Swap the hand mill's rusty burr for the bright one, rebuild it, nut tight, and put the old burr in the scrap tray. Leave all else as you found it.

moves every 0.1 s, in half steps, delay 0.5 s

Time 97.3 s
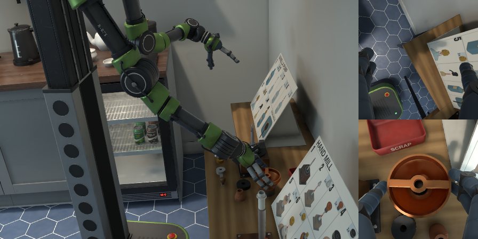C527 R559723570562579496493500400092t500444646i512553647m488553647e462620569 L541684755541591510578470446126t500575645i512426647m488426647e451629692

hold
Rt500524498i500479499m500480499
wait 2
Ri500479499
hold
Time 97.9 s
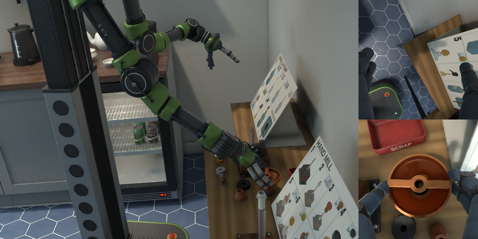C527 R559723570562579496493500400087t500448646i512552647m488553647e462620569 L541684755541591510578470446126t500575645i512426647m488426647e451629692

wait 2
R497474503
R498450506500498500500
R496418520500496500500
R491396537500494500500
R487384554498494499500
R487382567498492499500
R488384575500492497500
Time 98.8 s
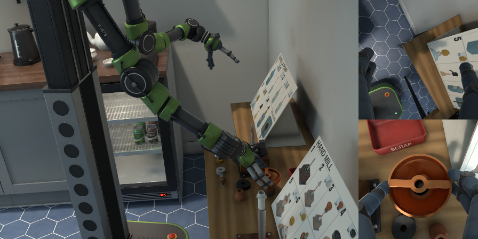C527 R559723570562579496493500400086t500449645i512552647m488552647e461621569 L541684755541591510578470446126t500575645i512426647m488426647e451629692

R489386581501492498500
R488392585501492498500
R488394588501492498500
R487400592500492500500
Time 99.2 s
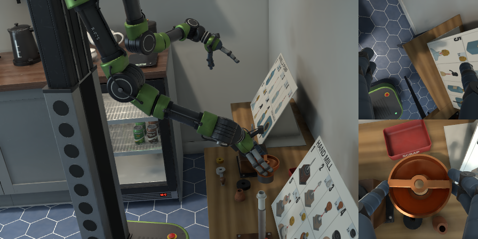C527 R559711574561579498496500400086t500449645i512552647m488552647e448626573 L541684755541591510578470446126t500575645i512426647m488426647e451629692

R486404594500492500500
R485416596501492498500
R484432593501492498500
R488464575501492498500
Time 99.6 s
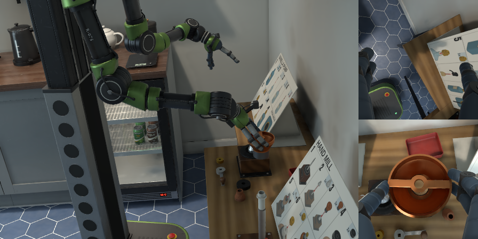C527 R557691587561579500500500400086t500449645i512552647m488552647e438628577 L541684755541591510579470446126t500575645i512426647m488426647e451629692

R492490555
R493504531
hold
hold
